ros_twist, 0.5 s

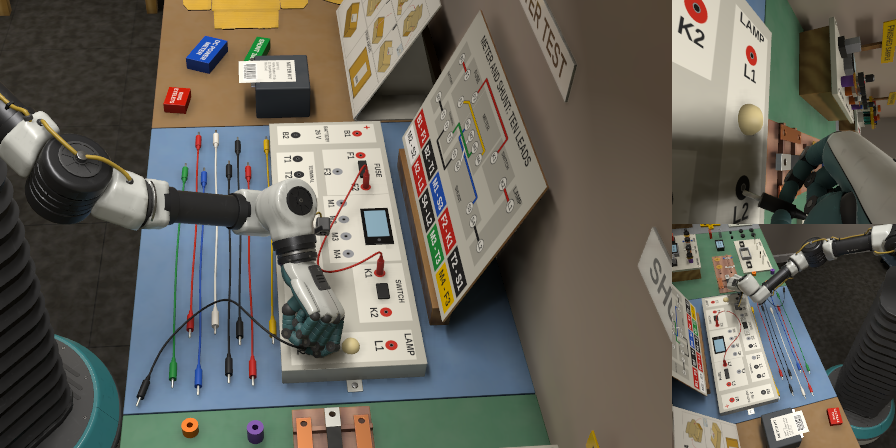R 117 -791 57, -59 -1 -80, -1 -100 2, 1, tips 18 35 106, 19 56 108, 7 45 63, -10 44 55, -22 42 50. Base. Camera -555 -1285 1131, 60 40 -69, 58 -82 3

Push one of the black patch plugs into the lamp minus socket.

twist: {linear: {x: 0.015, y: 0.000, z: 0.001}, angular: {x: -0.02, y: 0.05, z: -0.01}}
gripper: {position: 0.000}
thumb: {thumb_x: 0.002, thumb_y: 0.012, thumb_z: -0.007}
index: {index_x: 0.002, index_y: -0.008, index_z: -0.008}
middle: {middle_x: 0.000, middle_y: 0.000, middle_z: 0.000}
ring: {ring_x: 0.000, ring_y: 0.000, ring_z: 0.000}
little: {little_x: 0.000, little_y: 0.000, little_z: 0.000}
cmd_vel: {linear: {x: 0.000, y: 0.000}, angular: {z: 0.000}}
